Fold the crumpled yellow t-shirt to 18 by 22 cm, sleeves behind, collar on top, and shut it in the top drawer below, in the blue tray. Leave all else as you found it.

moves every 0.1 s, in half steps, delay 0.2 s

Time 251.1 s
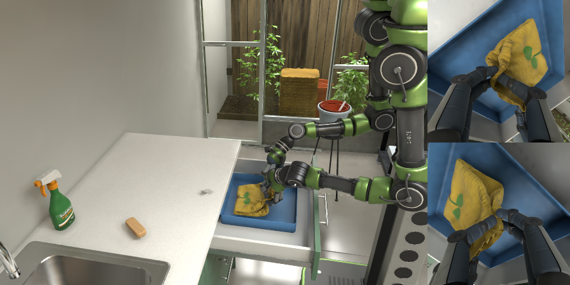C530 R552727560477597488583526549000t500489642i512504644m488504644e664661573 L545725526481595524441469575000t500506641i512491645m488492645e637660453

R519530498 L518532496
R516528497 L516532497
R516528497 L515530495
R512526497 L514530496
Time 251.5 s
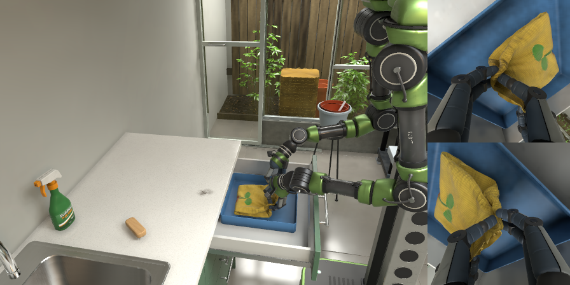C530 R555732559477597488583526549000t500489642i512504644m488504644e666661574 L549731525481595524441469575000t500506641i512491645m488492645e639660451

R512526497 L512528497
R510524498 L510528498
R510522498 L508524498
R508520498 L508522498
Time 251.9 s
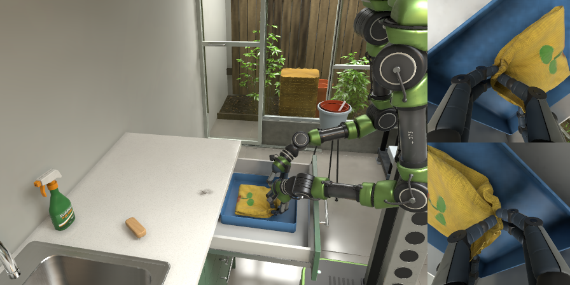C530 R558737558477597487583526549000t500489642i512504644m488504644e667660574 L551736524481595524441469575000t500506641i512491645m488492645e639660451

R506514499 L506514499
L504508498
hold
hold
